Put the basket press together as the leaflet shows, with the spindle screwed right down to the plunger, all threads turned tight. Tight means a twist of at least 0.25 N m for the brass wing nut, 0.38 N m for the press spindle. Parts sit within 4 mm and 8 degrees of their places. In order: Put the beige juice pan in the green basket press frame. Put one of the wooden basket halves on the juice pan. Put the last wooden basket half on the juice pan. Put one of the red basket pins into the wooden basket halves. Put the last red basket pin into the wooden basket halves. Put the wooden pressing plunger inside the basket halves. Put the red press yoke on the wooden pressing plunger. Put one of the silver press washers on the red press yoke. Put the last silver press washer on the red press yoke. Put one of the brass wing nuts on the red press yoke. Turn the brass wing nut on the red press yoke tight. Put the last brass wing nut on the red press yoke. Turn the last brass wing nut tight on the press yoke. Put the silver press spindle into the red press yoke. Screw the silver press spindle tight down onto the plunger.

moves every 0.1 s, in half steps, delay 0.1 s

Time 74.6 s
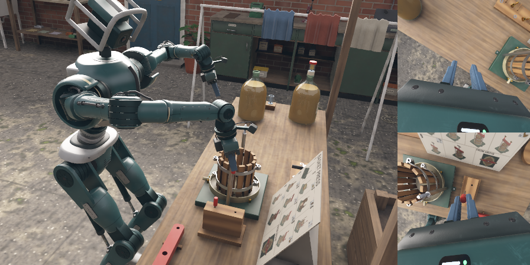C527 R535653496526596504513500401013e455589458 L528645643540591508506506400032e460612696

R445490585500516500500
R449494585500516500500
R457494588501518502500
R466492593501518502500e529470553
R477494597500518500500e535470565
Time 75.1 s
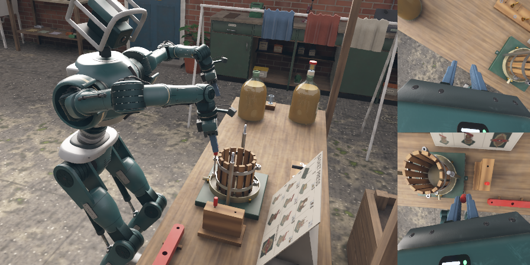C527 R521650519526596499497500400013e457581465 L528645643540591508506506400032e460611696

R488494598500516500500e539478575
R499494598500516500500
R510492597500518500500
R517492598500518500500
R522492591502516499500
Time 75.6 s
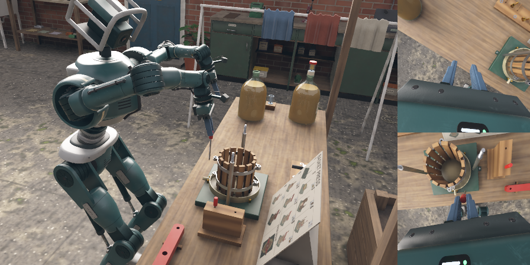C527 R518648546525597494480500402013e468576486 L528645643540591508506506400032e460611696

R520494568502512499500
R514496544500508500500
R508498523
hold
hold
